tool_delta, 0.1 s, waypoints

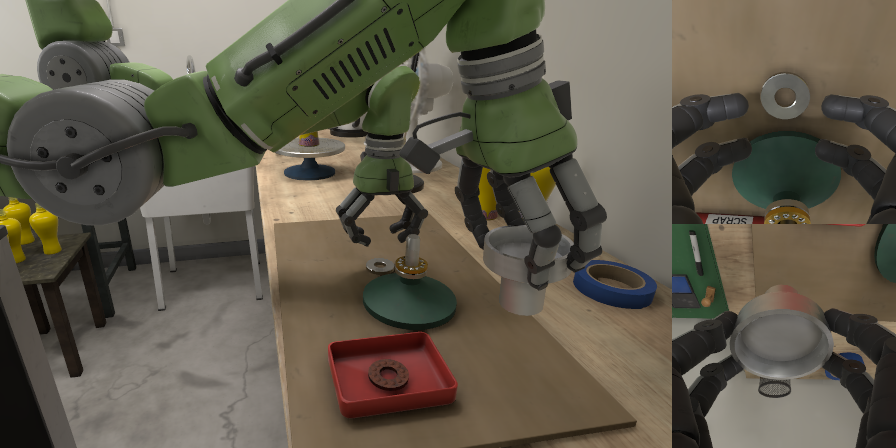R 174 171 353, 31 95 8, -26 0 97, 59, tips 18 -39 146, 18 36 146, -18 37 146, -18 -40 146. L 76 310 660, 0 100 0, 97 0 25, 47, tips 19 32 131, 18 -31 130, -18 -32 131, -18 32 131. Base. Camera 1274, 0 39 92, 100 0 0

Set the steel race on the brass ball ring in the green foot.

R500501499500500501485t500517497i504477495m504475494r504525494 L499500542500499500499t500500500i500500500m500500500r500500500 B500500500
